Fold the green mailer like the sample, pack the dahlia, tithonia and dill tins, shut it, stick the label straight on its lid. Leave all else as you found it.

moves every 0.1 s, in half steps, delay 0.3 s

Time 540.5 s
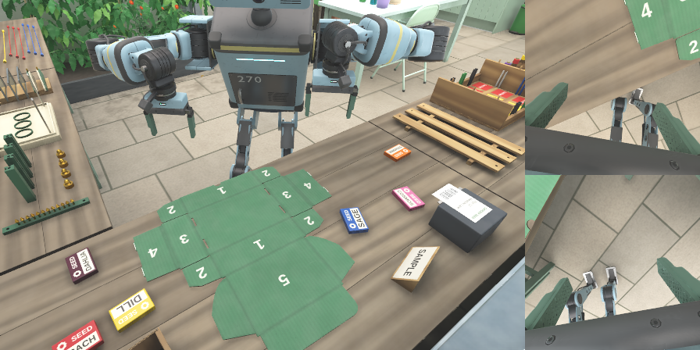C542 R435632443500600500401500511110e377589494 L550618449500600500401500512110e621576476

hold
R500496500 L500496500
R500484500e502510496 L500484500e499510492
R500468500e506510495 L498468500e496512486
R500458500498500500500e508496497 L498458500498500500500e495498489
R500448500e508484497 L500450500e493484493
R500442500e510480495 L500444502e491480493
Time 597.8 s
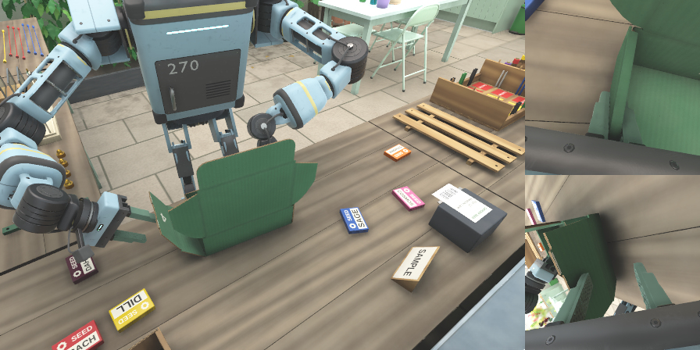C542 R439642362567567531439574471061e353601404 L515655394526582450411500455009e561581459

R555504524498500506500
R551506522498500506500
R551510524497500507492
R558506527495500511500
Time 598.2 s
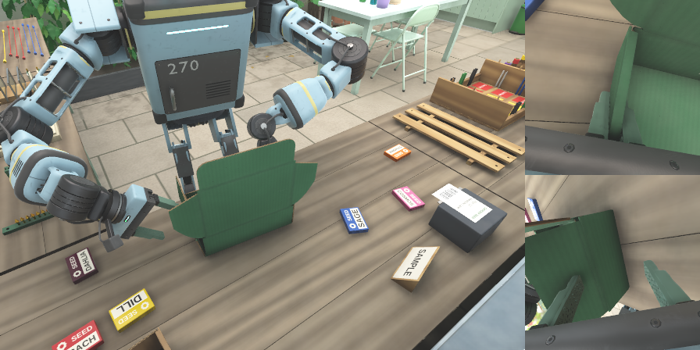C542 R450643367564570530437571470078e357602403 L515655394526582450411500455009e561582459

R561500526492500514488
R543500516483504523500
R516504503473508532492e523470477
R505508493465512531500
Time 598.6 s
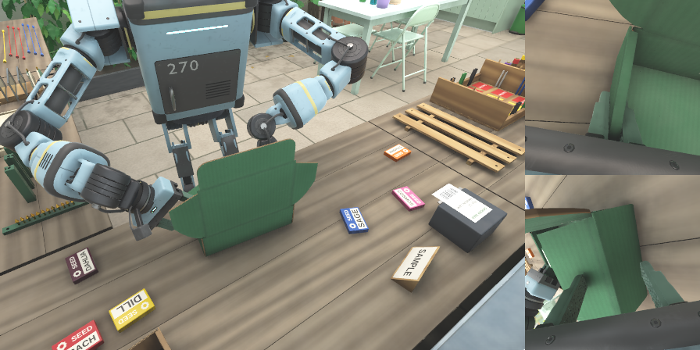C542 R462643373560575528432566468063e364604401 L515655394526582450411500455009e561582459

R507510490457514525494
R506516487448514523500
R507518488447512521494
R505528485446508518500
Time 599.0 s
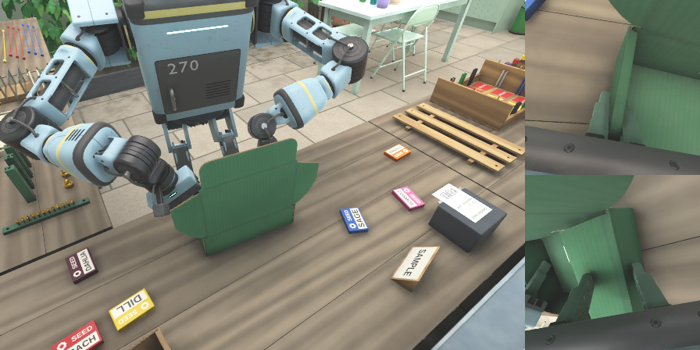C542 R465644373542590506418541461047e369599396 L515655394526582450411500454009e562582459

R505536485448506515493
R497542481457504508500
R490542483469500502485
R483528484482500501500
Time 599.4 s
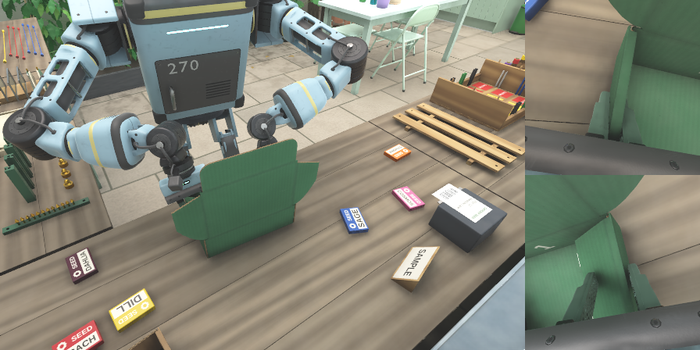C542 R465648370525589461410507458035e374600396 L516655394527582450412500453009e561582459

R485516489496500500482
R485514489
R485512489499504506500
R487510490
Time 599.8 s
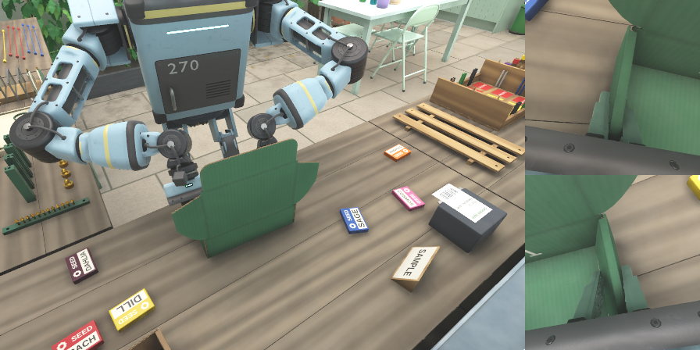C542 R464651369527581449410502456022e372603397 L516655394527582450412500453009e561582459

R487508490
R487506490
hold
R489512491
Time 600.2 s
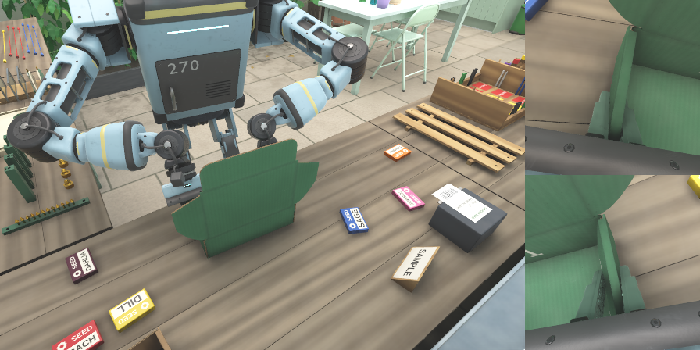C542 R464651369528581449410503456020e371603398 L516655394526582450411500454009e561582459

R489520491
R489532491
R489544491e508510501
R489556491e509512504
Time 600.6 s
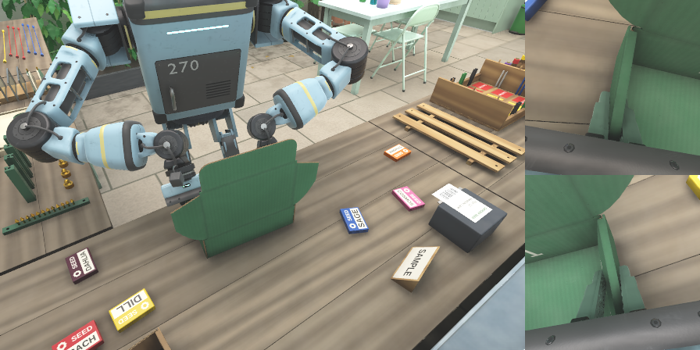C542 R464651368528581449410504456019e371603398 L515655393526582450411500454009e561582459

R489564491
R487570490
R487574490503504512510
R483568488497504527500
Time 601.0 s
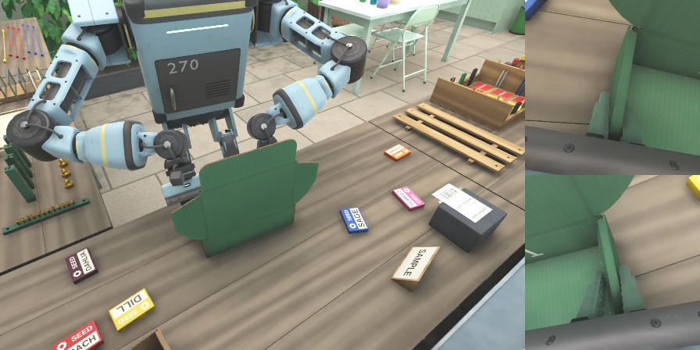C542 R464651369529580447410503456019e371602398 L515655393526582450411500454009e561582459

R485536485487504536500
R486536483488504528500
R487540486
R485540485494506508500
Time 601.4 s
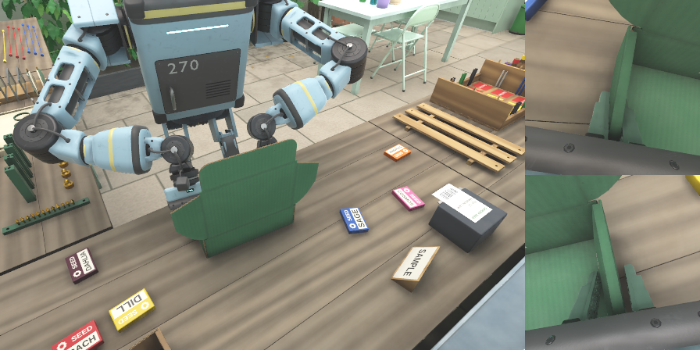C542 R463656369520581446411493456032e374604398 L515655393526582450411500454009e561582459

hold
hold
R494520489496504505500
R501502494498502504490
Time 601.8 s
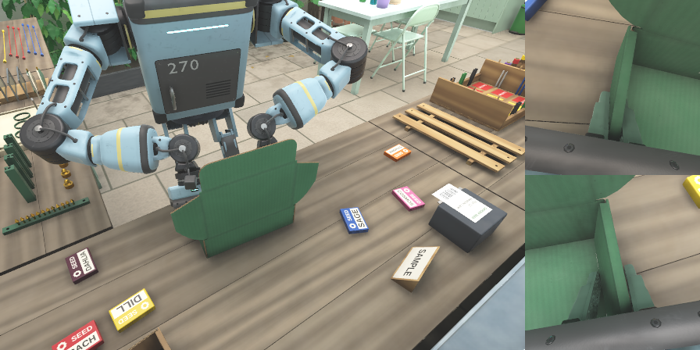C542 R463656369516581444412486455032e378604397 L515655393526582450411500454009e561582459

R502498490502502496490
R503498488502502490490
R497502486503502488490e478494501
R494500484504502486490
R493500486500502491490
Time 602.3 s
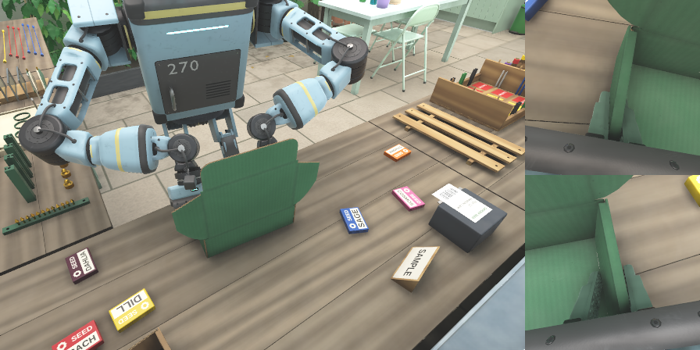C542 R464656369518582446412490454028e377604397 L516655393527582450412500453009e561582459

R494498489496502498491
R496496489496502500492
R495496491497502503493
R499500493497502503495
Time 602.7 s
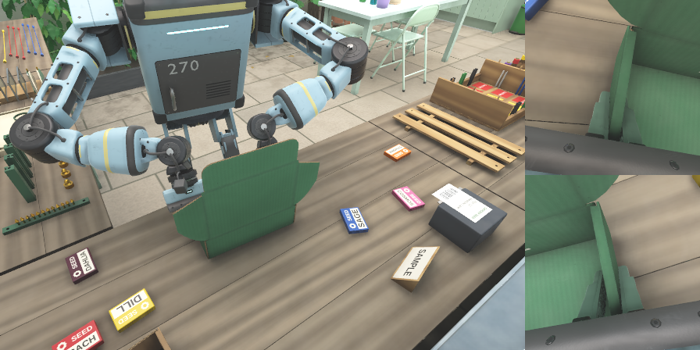C542 R464655368527583450411501454016e372603398 L516655393527582450412500453009e561582459

R499502493497502501495
R499500493498502499495
hold
R499502493498502499507
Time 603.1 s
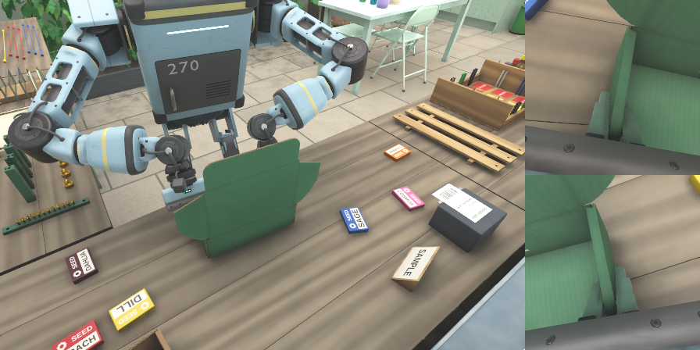C542 R463655367526583450411500454009e372603397 L516655393527582450412500453009e561582459

R499508493
R501514494
R501520494
R500526496
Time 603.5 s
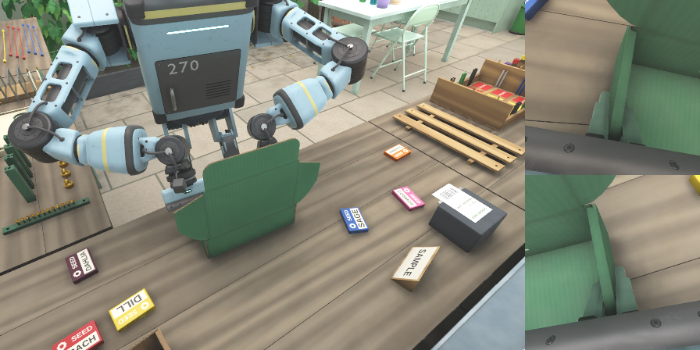C542 R463655367526582450411500454009e372603397 L516655393527582450412500453009e561582459

R500534496
R498538495
R498538495
R498538495498502506520
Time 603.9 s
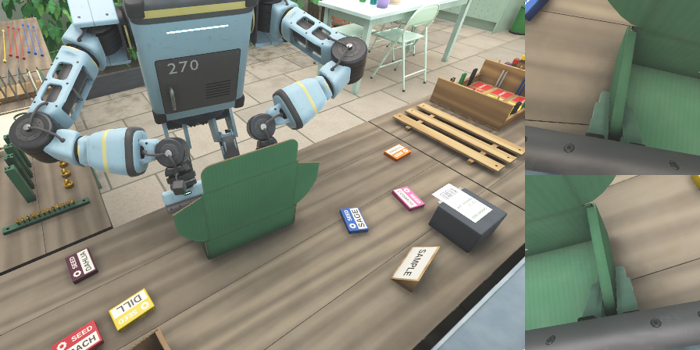C542 R463656367527582449411501454010e372604398 L516655393527582450412501453009e561582459

R494534493489502519500
R491532492482504531500
R497532492484504521500
R502534494490504509500
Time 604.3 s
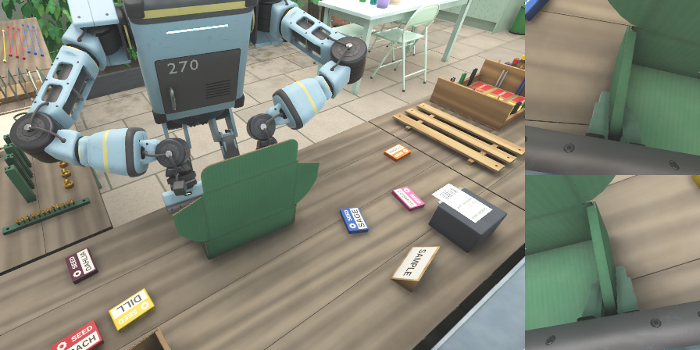C542 R462657367522583448412494454025e374604398 L516655393527582450412501453009e561582459

R503536497
hold
hold
R510512498503504484516e488504503 L500504496497506501537
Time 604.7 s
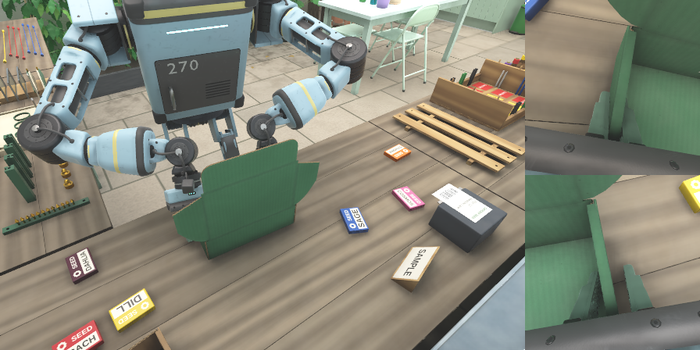C542 R461657366514582445413484454030e377604397 L516655393527582450412501453009e561582459

R513490499513504471500e471494503 L502490490499506502500
R508462501517506486500e488480493 L498464495512504507500
R502436510525504507500 L492440503527502514500
R498424519534502517500 L486428511536502518500e504440495
R498426519539502521500 L486426511540500519500
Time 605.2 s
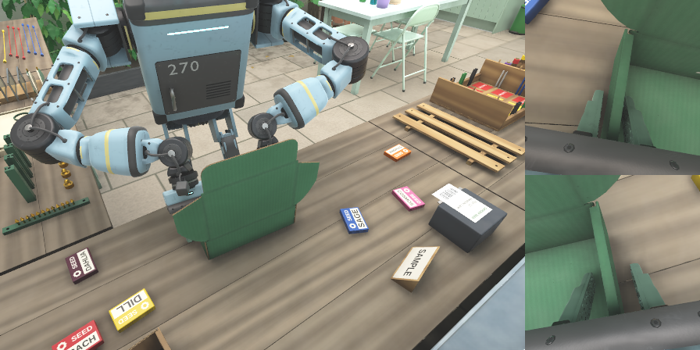C542 R463655367524585452411499454046e374603397 L516654392525584451411500454032e562581459

R512436523539500521500 L475436502538500519500
R522452525534500517500 L467454495534500517500
R517474516519500511500 L476476496519500511500
L490492498507500503500
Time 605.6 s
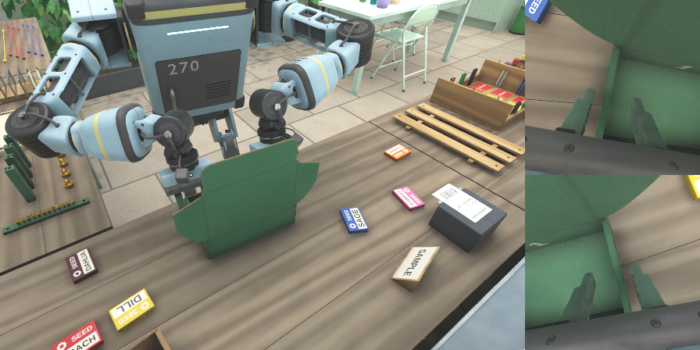C542 R464639370512596476411500455046e379594392 L513637394513596475411500455046e562569458

hold
hold
hold
hold
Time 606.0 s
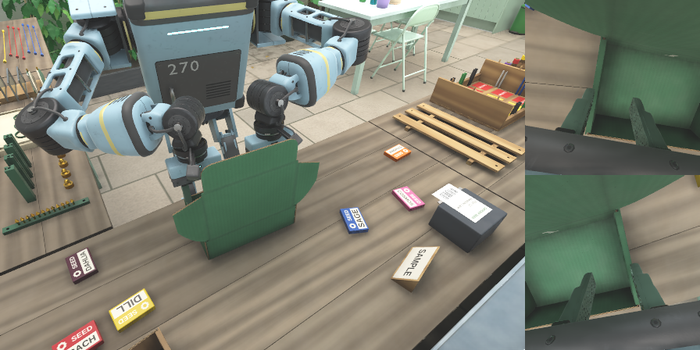C542 R467634373506599488411500455046e388590390 L508633393506599488411500455046e558567454

R499504502 L501504503
L500504504
hold
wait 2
R477488477501472507507 L542504525502498501507
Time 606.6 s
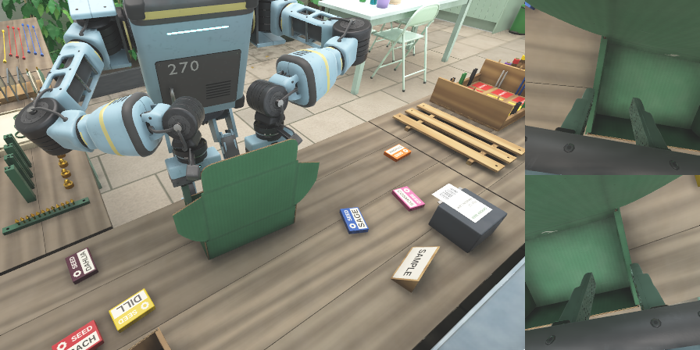C542 R466634373506599487411500455046e387590390 L508633394506599488411500455046e559567454

R454474450504444515513 L584508547504496502514e565496561
R447468440505436518500 L602508557503496503500e573496577
R448470443504434517506 L600508556503496503507e565498581
R447470440504434517500 L597508557504496502500
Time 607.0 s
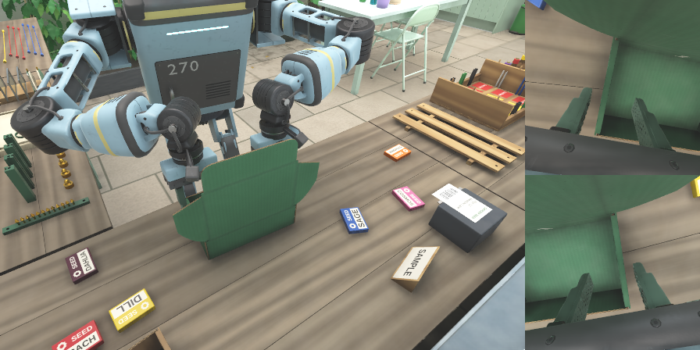C542 R463632370504599489418497442058e386589390 L515633397506599489411500454059e561567457

R446474438504434517507 L597508557504496502507
R452488435504434517500 L598508556504496502500
R457504433504434517506 L601506554504496502507
R467524431503434519500 L599506554504496502500e532496582
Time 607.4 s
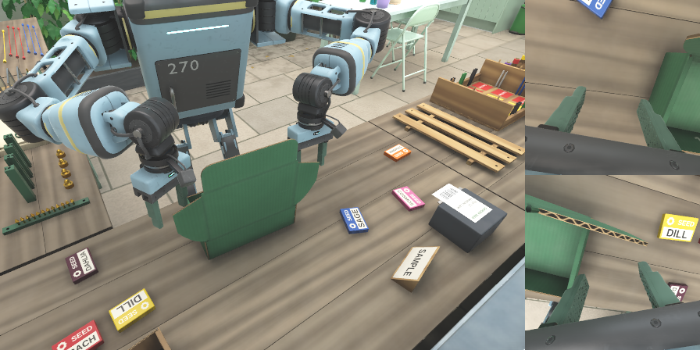C542 R451625357496600492457491410071e382580388 L537635410505599490412500452073e576567474

R473540432503434519506 L598508555504496502508e525494578
R478548434504434517500 L598508555504496502500e519498576
R481548433504432517500 L601506554504496502507e515500572
R482554436504432517500 L601508554504496502500e510502563
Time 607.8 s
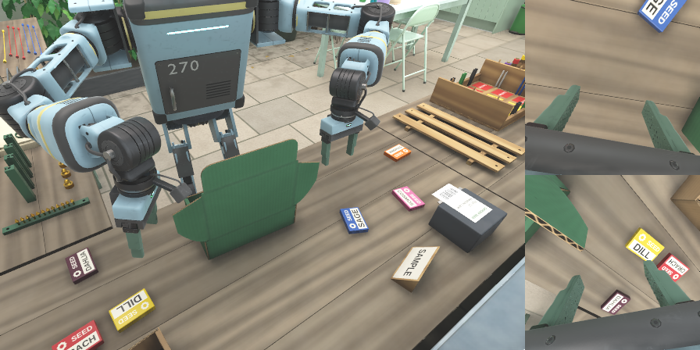C542 R443628342488599491506491401083e383577387 L559636422504600493414499449088e585567493

R483548438502438516500 L601506554504496502507e507500560
R490530463500462511500 L598506555504496502500
R497512488498486504503 L600508556504496502507
R503500499 L601506554504496502500
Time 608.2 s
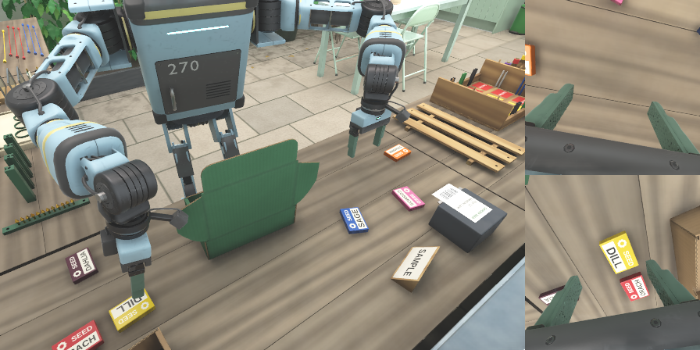C542 R438639327481597486554498416084e391578387 L581638434502600495415499447102e589567510

L601506554504496500500
L599506554503496499500
L593508551503496499500
L558504532502498501500e499496506
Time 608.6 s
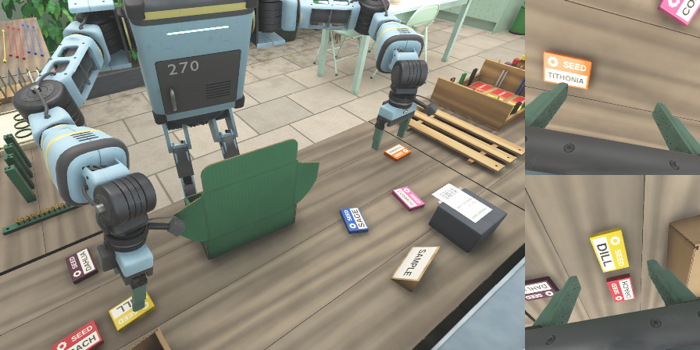C542 R437641324480597483563500422087e394579387 L603639447500600498417499444110e589568521

L519500511
hold
hold
hold
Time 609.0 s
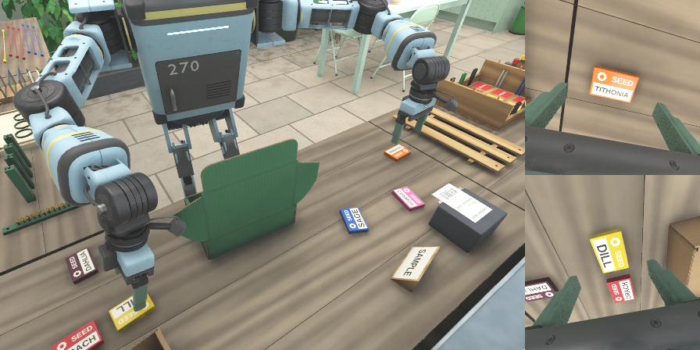C542 R437641324480597483563500422087e394579387 L619640456499600500418499443110e589568524

hold
hold
R500498500 L498498499
hold
hold
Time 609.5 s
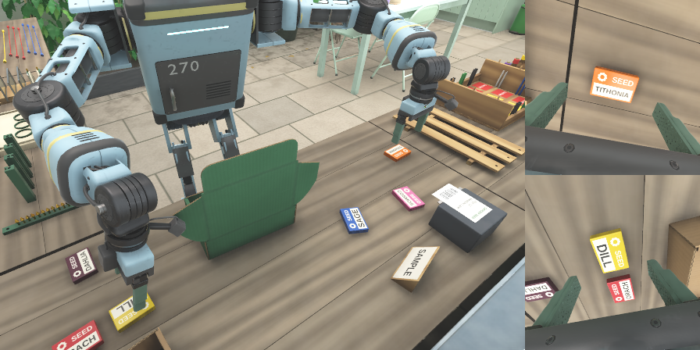C542 R437641324480597483563500422087e394579387 L618640455500600500418500443110e589568524

hold
R498530499500498500500 L495530502
R495558496500496500500 L492558503500502500500
R492570494 L491572505
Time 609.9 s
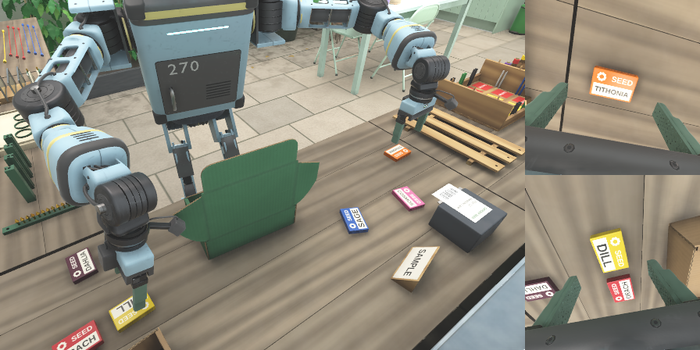C542 R437641324480597483563500422087e394579387 L618640455500600500418500443110e589567524

R491562490500498500500 L495566502500502500500
R491552492 L497554503
R493536495 L500538500
R496518498 L500520500
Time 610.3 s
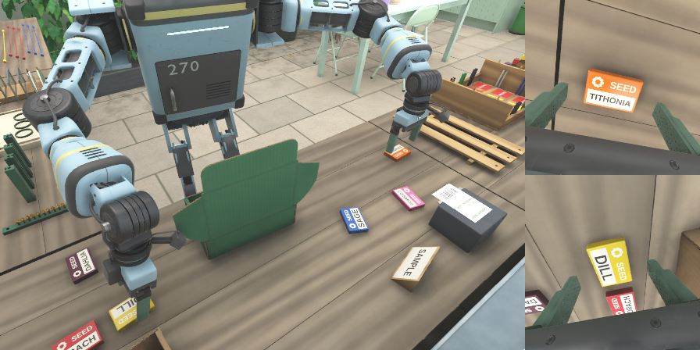C542 R436653323480597483565500424087e395584388 L617652456500600500418500443110e589570523

hold
R500500500
R498500499500500500460 L500500500500500500460
R500500500500500500460 L500502500500500500460
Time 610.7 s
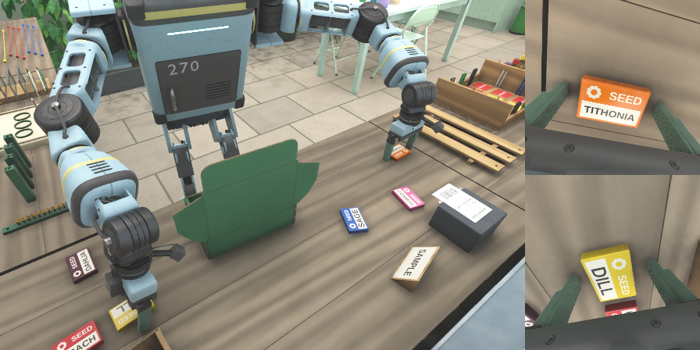C542 R435659322480597483565500424087e398588390 L617659456500600500417500444110e589573521

R500500500500500500460 L500502500500500500460
R500500500500500500460 L500500500500500500460
R500500500500500500460 L500500500500500500490
R500500500500500500490e503492499 L500500500500500500490
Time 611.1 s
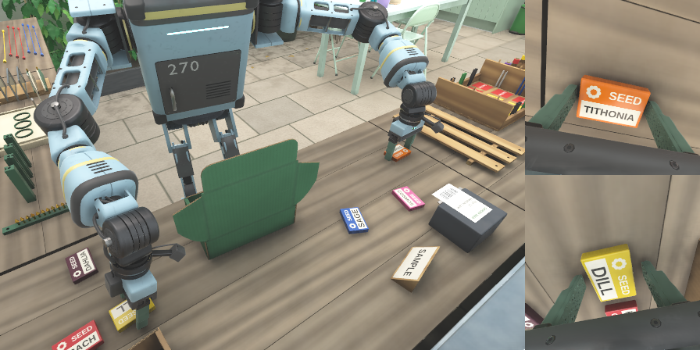C542 R435659322480597483565500424066e398588390 L617659456500600500417500444080e589573521

R500494500500500500490 L500494500500500500490
R504466502500500500490 L500466500
R507438505 L500436500
R508420508 L500418500
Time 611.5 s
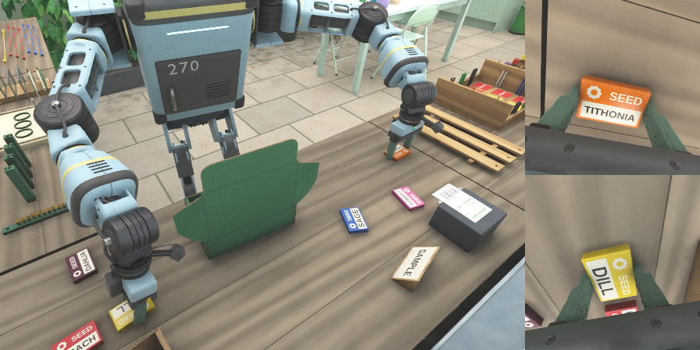C542 R435659322480597483565500424051e398587389 L617659456500600500417500444077e589573521

R507428509 L499426502
R505456504 L500456500
L501486498
R500500500
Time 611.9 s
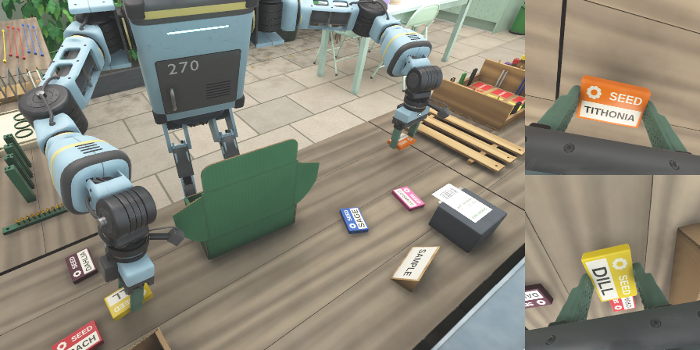C542 R436646323480597483565500424051e394582388 L617645456500600500417500444077e589570524

hold
R498496504
R491486531500498500500
R484472558500496500500
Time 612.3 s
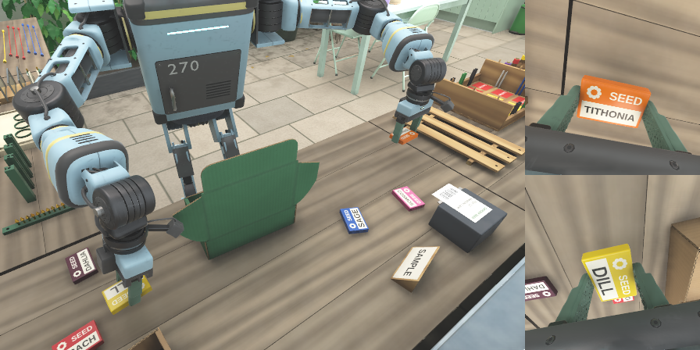C542 R436642324480597483565500424051e393579387 L617642456500600500417500444077e589569525

R477464573500486500500e414482502
R477460579502464501500e409476509 Le500492500
R475460583502448501500
R476456590502438501500
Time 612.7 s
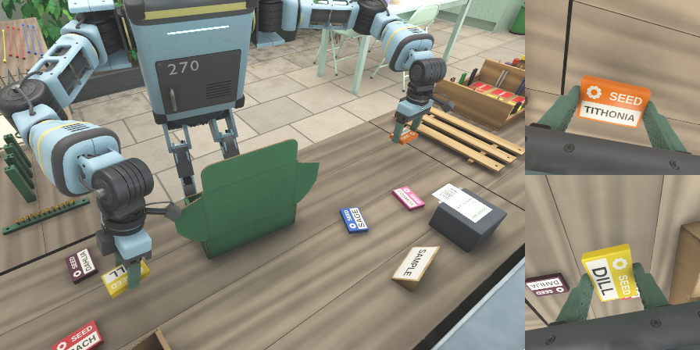C542 R434637334481596481569499428051e380577388 L617642456500600500417500444077e589569525

R480456596502432501500
R515468587502430501500
R558490573502430501500
R590506559502428501500e539500486
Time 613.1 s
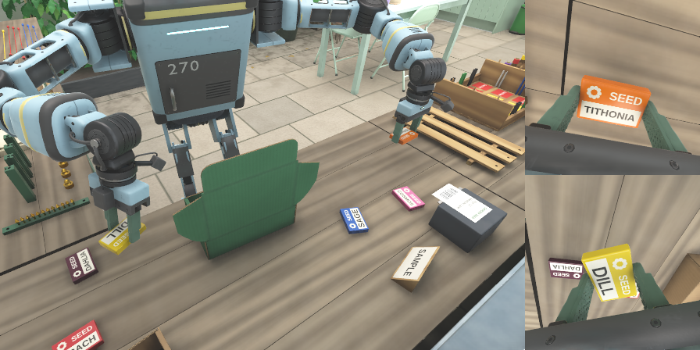C542 R429629351489596476591500458051e365574390 L617642456500600500417500444077e589568525

R601514548502430501500e554502482
R604516543500432500500e562508483
R602518542500436500500e567512486
R604516543501460498500e580510487
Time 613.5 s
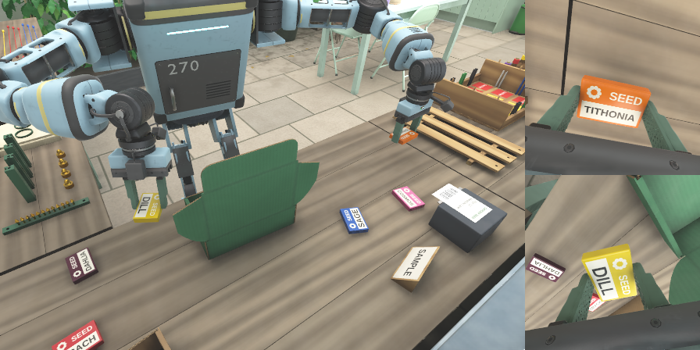C542 R443627366502597474599500511051e363573391 L617642456500600500417500444077e589568525

R605518545501486498500
R604516543
R602520542
R580544532
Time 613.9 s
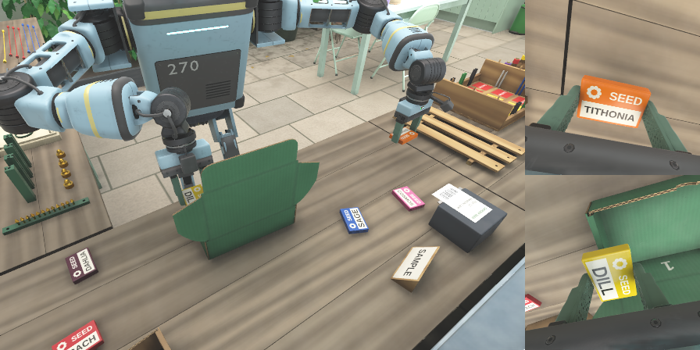C542 R465631376512597477588500547051e379575387 L616642456500600500417500444077e589568525

R553574523
R528596512
R509604504
R500580500
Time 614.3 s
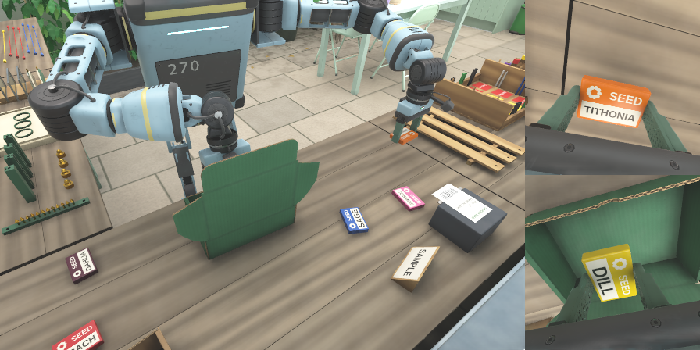C542 R485639384512597477588500547051e400579388 L617642456500600500417500444077e589568525

R498544499500500500511
R498518499
hold
hold
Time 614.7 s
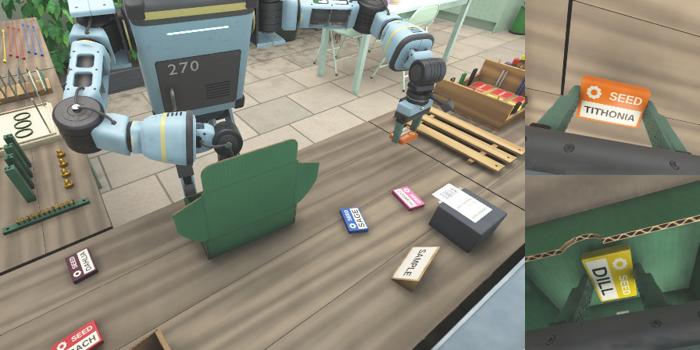C542 R487657385512597477589500547051e405590391 L617642456500600500417500444077e589568525

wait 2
R500494500
R500454500e498470490
R496408498
R478394490500504500500
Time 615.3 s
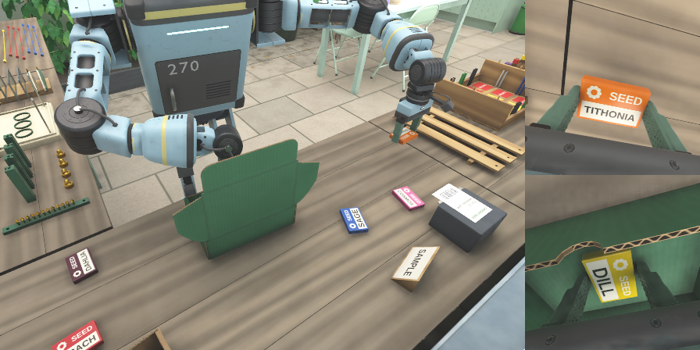C542 R487659385512597477589500547062e405591391 L617642456500600500417500444077e589568525

R451412481503510499500
R422448468505524498500
R399486461509540500508
R390504457512548498500
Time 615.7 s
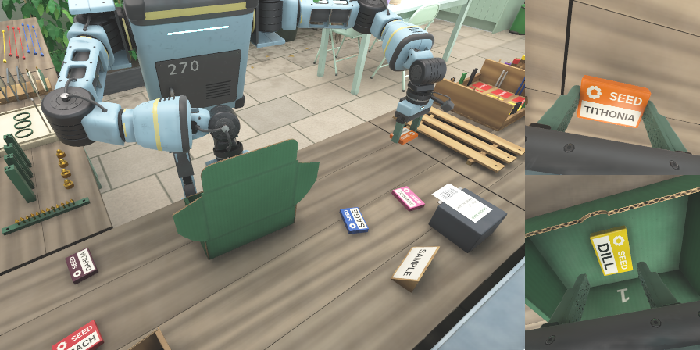C542 R485643384512597477589500546062e402582389 L617642456500600500417500444077e589568525

R388508456510550498514e405498507
R388506456510550498500e409494513
R388506456512550498510e413496519
R390508457509550500500e419496522
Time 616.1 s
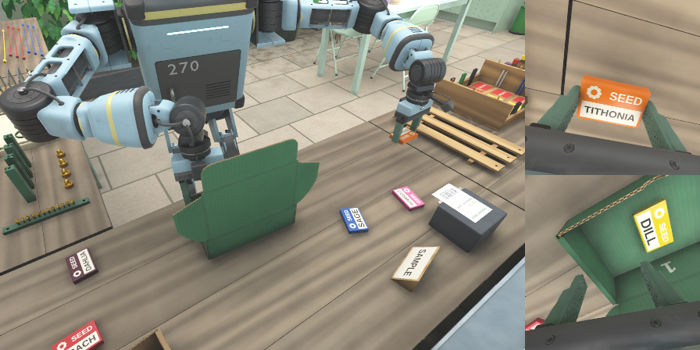C542 R465637376508598480598496520070e384580388 L617642456500600500417500444077e589568525

R390510457509550500510
R388508456510550498500
R390506457510550498509
R390508457512550498500
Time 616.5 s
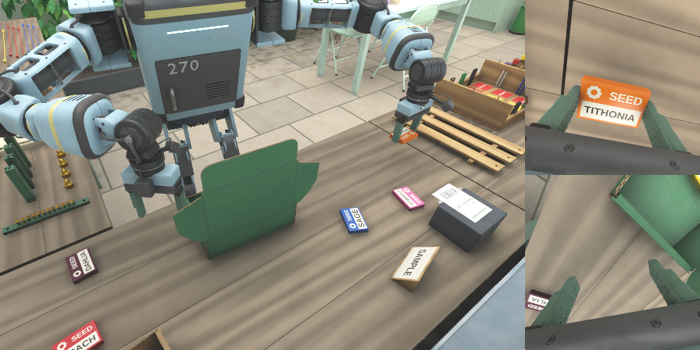C542 R437638365502599486597495477096e360579393 L617642456500600500417500444077e589568525

R390508457512548498500
R390506457510548498500e453488528
R394508458509548500500e461486525
R433504473504532500500
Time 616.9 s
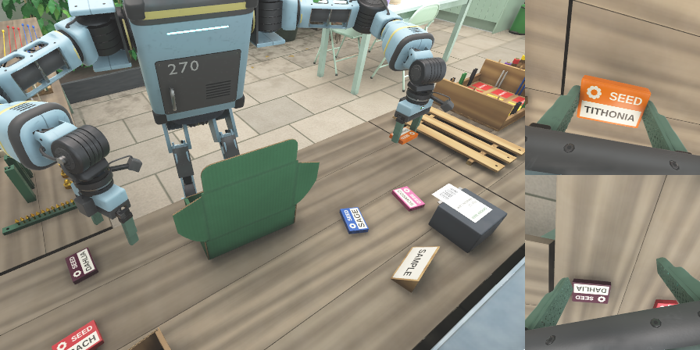C542 R416640357500600494584497446109e349578398 L617642456500600500417500444077e589568525

R477502492
hold
hold
R504530500
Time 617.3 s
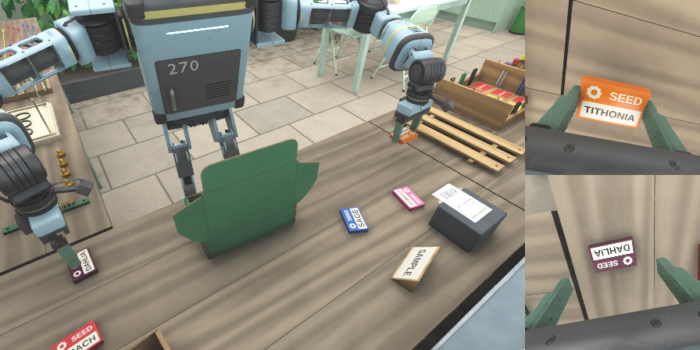C542 R395641348500600500562500421109e341576403 L616642456500600500417500444077e589568525

R509560500
R509572500
R506566501
R502554501500500500500
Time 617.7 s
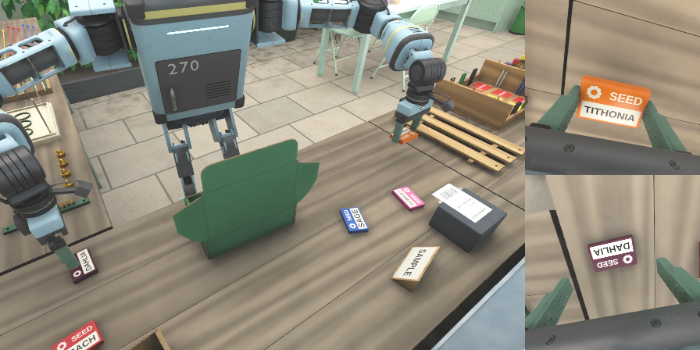C542 R395643349500600500562500422109e341577403 L617642456500600500417500444077e589567525

R500540500
R500522500
hold
hold
